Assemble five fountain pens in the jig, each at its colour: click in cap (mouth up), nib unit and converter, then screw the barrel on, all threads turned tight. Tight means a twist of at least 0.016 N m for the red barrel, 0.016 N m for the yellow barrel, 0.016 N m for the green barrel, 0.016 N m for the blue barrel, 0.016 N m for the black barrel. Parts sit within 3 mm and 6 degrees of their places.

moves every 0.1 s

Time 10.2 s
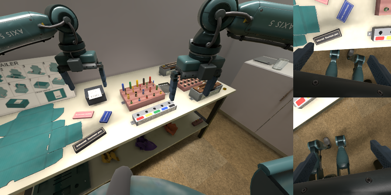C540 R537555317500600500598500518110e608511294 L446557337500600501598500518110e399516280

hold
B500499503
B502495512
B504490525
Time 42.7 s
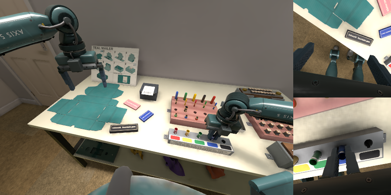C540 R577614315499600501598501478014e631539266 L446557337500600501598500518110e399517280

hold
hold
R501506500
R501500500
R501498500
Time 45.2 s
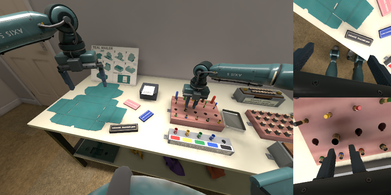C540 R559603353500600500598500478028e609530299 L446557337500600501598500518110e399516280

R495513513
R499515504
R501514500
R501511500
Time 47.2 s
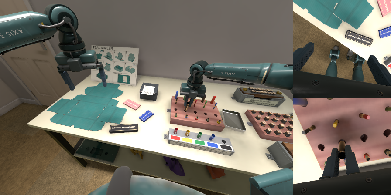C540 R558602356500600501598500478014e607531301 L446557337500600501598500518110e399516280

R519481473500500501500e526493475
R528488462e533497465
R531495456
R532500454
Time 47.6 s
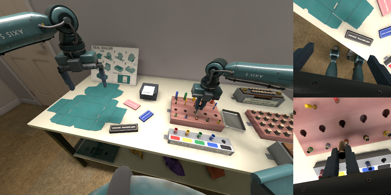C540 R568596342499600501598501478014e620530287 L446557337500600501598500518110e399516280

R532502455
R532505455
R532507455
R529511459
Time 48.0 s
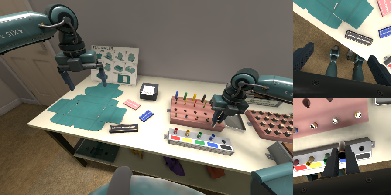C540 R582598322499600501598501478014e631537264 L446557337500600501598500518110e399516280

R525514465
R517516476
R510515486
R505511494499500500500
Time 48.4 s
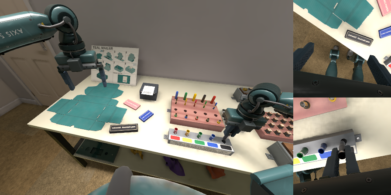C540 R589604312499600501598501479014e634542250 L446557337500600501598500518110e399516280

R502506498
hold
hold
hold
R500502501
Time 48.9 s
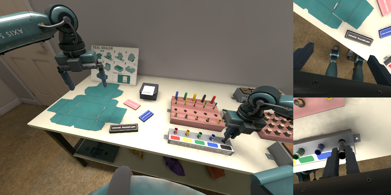C540 R590605311499600501598501478014e634542250 L446557337500600501598500518110e399516280

R499504501
R499507500
R500509500
R501512500
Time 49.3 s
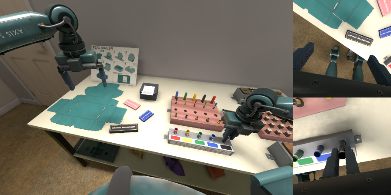C540 R590608311499600500598501478014e634541251 L446557337500600501598500518110e399516280

R500514500
R500513500
R500511500
R500510500
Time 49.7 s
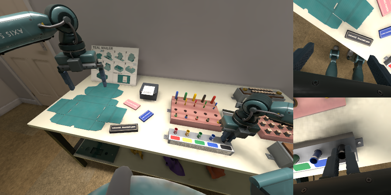C540 R590614311499600500598501478014e634541252 L446557337500600501598500518110e399516280

R500511500
R500512500500500500500
R501514500
hold
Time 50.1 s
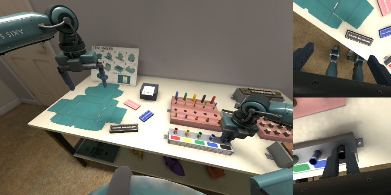C540 R590614312500600501598501479014e634541253 L446557337500600501598500518110e399516280

hold
hold
R500506500
R500500500
R500498500
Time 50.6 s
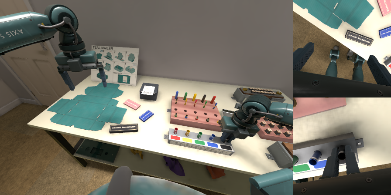C540 R590614311499600501598501479014e634541252 L446557337500600501598500518110e399516280

hold
hold
hold
R500498500499500500511
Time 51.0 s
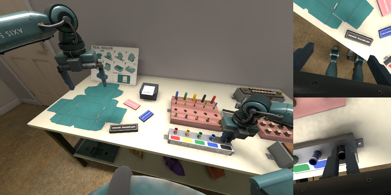C540 R590614311499600501598501479014e634541252 L446557337500600501598500518110e399516280

hold
hold
hold
R500498500
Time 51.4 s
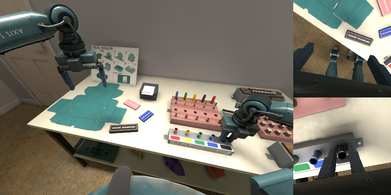C540 R590613311499600500598501479025e634541252 L446557337500600501598500518110e399516280

R500487500e500504495
R498477502
R489479515
R478487530
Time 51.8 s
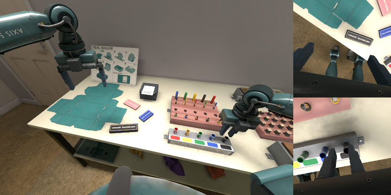C540 R587605316499600501598501479025e634541254 L446557337500600501598500518110e399516280

R471494541
R469498544e480481556
R469500543
R472502540501500500500
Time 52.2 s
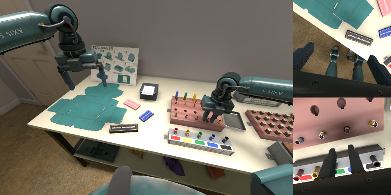C540 R574605333500600500598500479025e626534277 L446557337500600501598500518110e399516280

R477507531
R484511521
R493514511
R498514504
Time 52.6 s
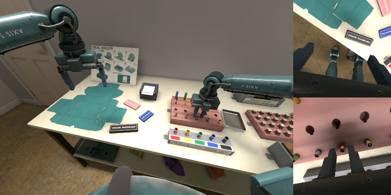C540 R568610341500600500598500479025e619533289 L446557337500600501598500518110e399516280

R501511500
R501506500
hold
hold
hold
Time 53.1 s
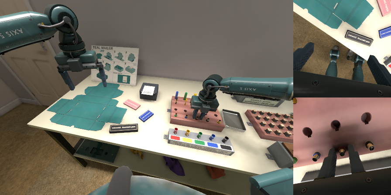C540 R569612341500600500598501479025e618534289 L446557337500600501598500518110e399516280

R500500499500500500475
hold
hold
hold
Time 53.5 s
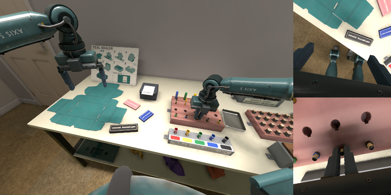C540 R569612341500600500598501479009e618534289 L446557337500600501598500518110e399516280

hold
hold
R500495500
R500486500
R499477500
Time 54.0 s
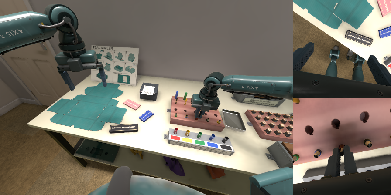C540 R569608341500600500598501479009e619533288 L446557337500600501598500518110e399516280

R499470500
R493471496e500488498
R481479489
R470486483
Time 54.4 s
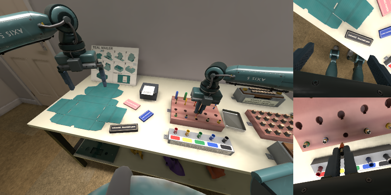C540 R563597338500600501598500479009e619529288 L446557337500600501598500518110e399516280

R463489479
R461491478
R461493478
R463495479
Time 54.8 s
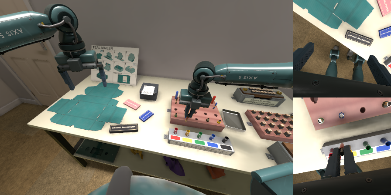C540 R547594329500600501598500479009e614526293 L446557337500600501598500518110e399516280

R467498481
R474501485e485494513
R482505490e488496510
R490506494
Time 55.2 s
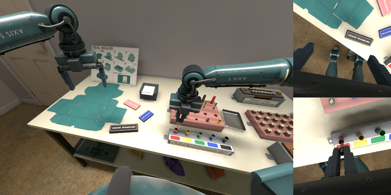C540 R537595323500600500598500479009e608524299 L446557337500600501598500518110e399516280

R496505498
R499503500
hold
hold
hold
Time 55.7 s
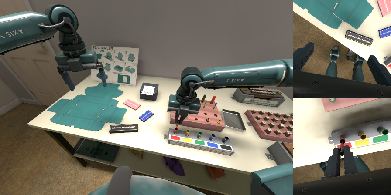C540 R537596323500600500598500479009e607525300 L446557337500600501598500518110e399516280

R501502499
R501505499
R501510499
R500515500
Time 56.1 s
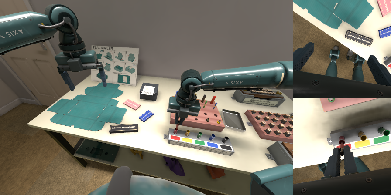C540 R537599322500600500598500479009e607526300 L446557337500600501598500518110e399516280

R500519500
R500519500
R500517500
R500514500
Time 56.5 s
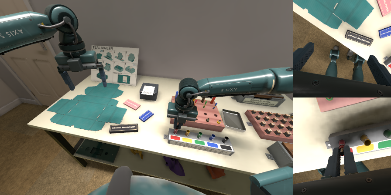C540 R537607322500600500598500479009e606529301 L446557337500600501598500518110e399516280

R501511500
R501510500
R501511500
R501513500
hold
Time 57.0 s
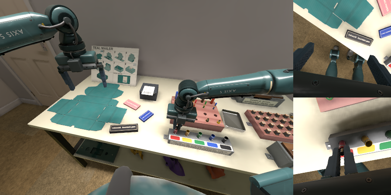C540 R537607323499600501598501479009e606530302 L446557337500600501598500518110e399516280

hold
R501506500
R501500500
R501498500
hold
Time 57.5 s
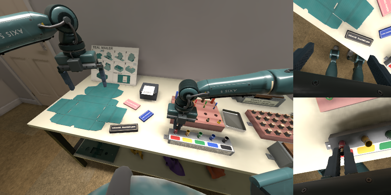C540 R537607322499600500598501479009e606530301 L446557337500600501598500518110e399516280

hold
hold
R501498500500500499516
hold
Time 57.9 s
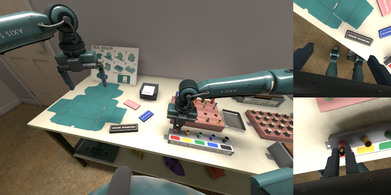C540 R537607322500600500598500479017e606530301 L446557337500600501598500518110e399516280

R500498500500500500500
hold
R500499500
R500492500e500493499
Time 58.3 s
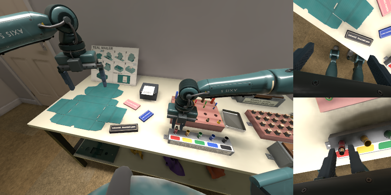C540 R537606322500600500598501479025e606530301 L446557337500600501598500518110e399516280

R503485501
R518487504
R536494507
R548499510
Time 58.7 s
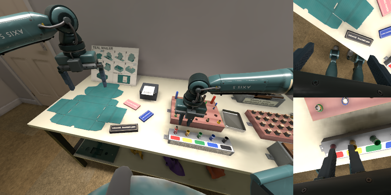C540 R547602324499600500598501479025e612528295 L446557337500600501598500518110e399516280

R553500511
R554502512
R554503512
R553504512
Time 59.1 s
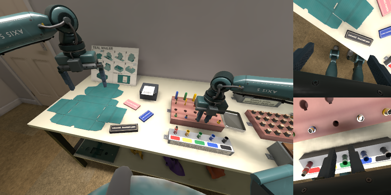C540 R570603330499600501598501479025e624533281 L446557337500600501598500518110e399516280

R552505511
R550506511
R546507510
R537509508
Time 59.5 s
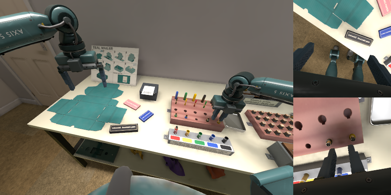C540 R590605334499600501598501479025e629536271 L446557337500600501598500518110e399516280

R526512506
R513514503
R504514501
R500510500
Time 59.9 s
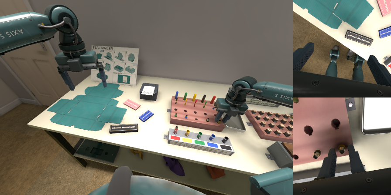C540 R595611336500600501598501479025e629537270 L446557337500600501598500518110e399516280

R499506500
hold
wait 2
R500500500500500500475
hold
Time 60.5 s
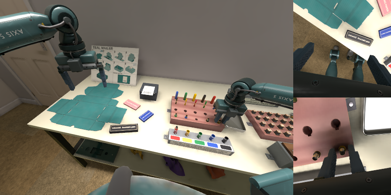C540 R595612336500600501598501479024e629537271 L446557337500600501598500518110e399516280

hold
hold
hold
hold
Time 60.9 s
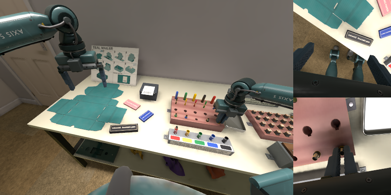C540 R595612336500600501598501479009e629537271 L446557337500600501598500518110e399516280

R500495500
R500486500
R500476500
R500470500
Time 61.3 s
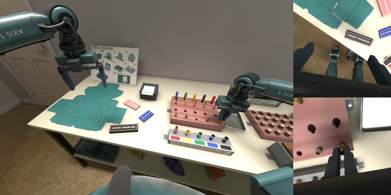C540 R595605336500600501598501479009e630537269 L446557337500600501598500518110e399516280

R490472497
R473480491e498493504 Le500501500
R458486486e496492510
R450489483e494490513
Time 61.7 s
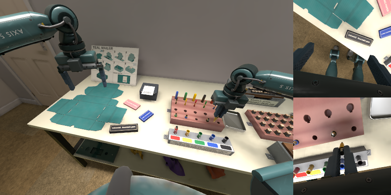C540 R582596331500600501598500479009e629534271 L446557337500600501598500518110e399516280

R448492481
R447493481
R448495482
R452497483
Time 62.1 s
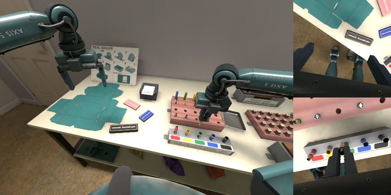C540 R560593323500600501598500479009e624530280 L446557337500600501598500518110e399516280

R461501487
R472505490
R484506494
R493505498
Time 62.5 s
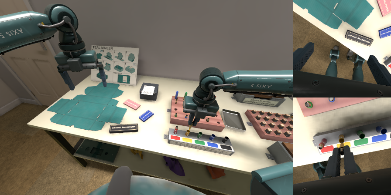C540 R550595319500600500598500479009e618528288 L446557337500600501598500518110e399516280

hold
hold
hold
R501502501
R501505501
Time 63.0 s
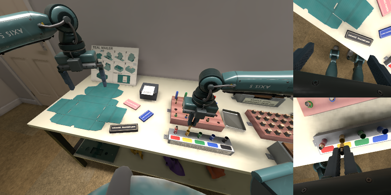C540 R550596319500600500598500479009e618528289 L446557337500600501598500518110e399516280

R501510500
R501515500
R500519500
R500519500e497502504
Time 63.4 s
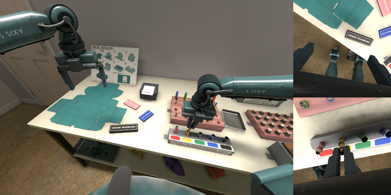C540 R550602319500600500598500479009e618530289 L446557337500600501598500518110e399516280

R500517500
R500513500
R501512500
R501510500
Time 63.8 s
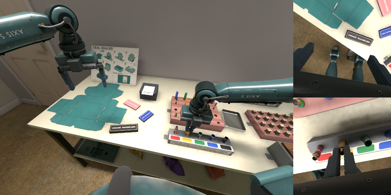C540 R550607319499600501598501479009e617531291 L446557337500600501598500518110e399517280

R501512500
R502513501
hold
R502513500
hold
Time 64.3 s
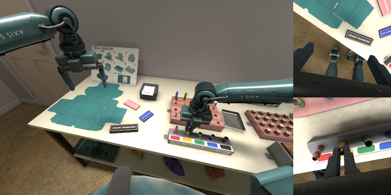C540 R550607320499600501598501479009e617531291 L446557337500600501598500518110e399517280

hold
R502506500
R502500500
R501498500
hold
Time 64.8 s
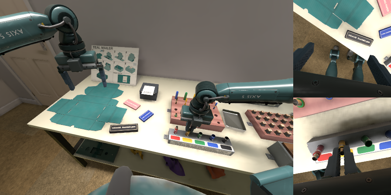C540 R550607319499600500598501479009e617531290 L446557337500600501598500518110e399516280

hold
hold
R501498500500500499516
hold
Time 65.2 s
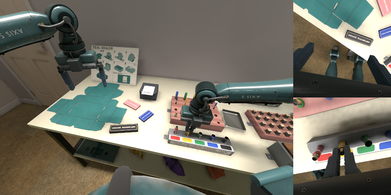C540 R550607319500600501598501479014e617531290 L446557337500600501598500518110e399516280

hold
hold
R500499500
R500492500
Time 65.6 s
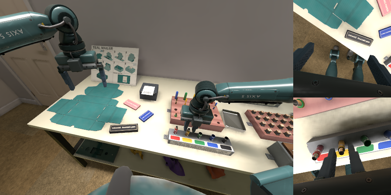C540 R550607319500600501598500479025e617531290 L446557337500600501598500518110e399516280

R499486503
R495488515
R491494528
R488500538
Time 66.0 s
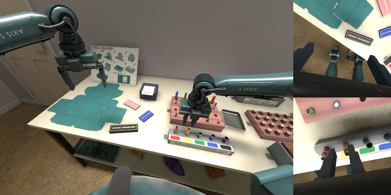C540 R548602325500600501598500479025e614529293 L446557337500600501598500518110e399516280

R487503541e476496523
R487506539500500501500e475498522
R489508535e477501519
R492512526
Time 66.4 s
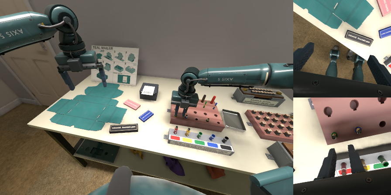C540 R543604342500600500598500479025e604529303 L446557337500600501598500518110e399516280

R495514518
R498515509
R499515503
R500510500
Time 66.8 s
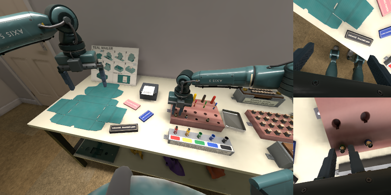C540 R542611347499600500598501479025e600531306 L446557337500600501598500518110e399516280

R500505499
hold
R501501500
hold
hold
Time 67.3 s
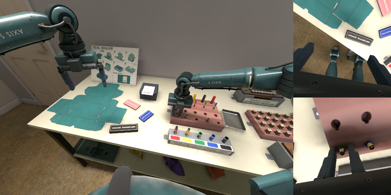C540 R542612347499600500598501479025e600532306 L446557337500600501598500518110e399516280

R500500500500500500475
hold
hold
hold
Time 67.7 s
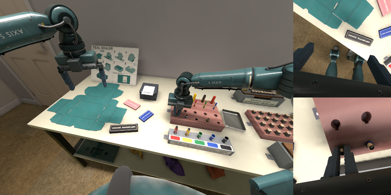C540 R542612347499600500598501479010e600532306 L446557337500600501598500518110e399516280

hold
hold
R500498500
R500491500
R500481500
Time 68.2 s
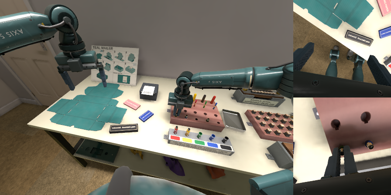C540 R542610347499600501598501479009e601531305 L446557337500600501598500518110e399516280

R499473499
R501470497
R508475488
R517483477
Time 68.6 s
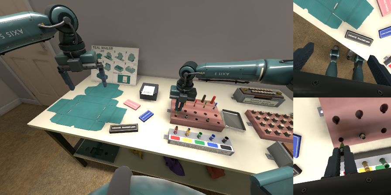C540 R543599345499600501598501479009e604527302 L446557337500600501598500518110e399516280

R523488469
R526490465e529498471
R527492463
R527494463
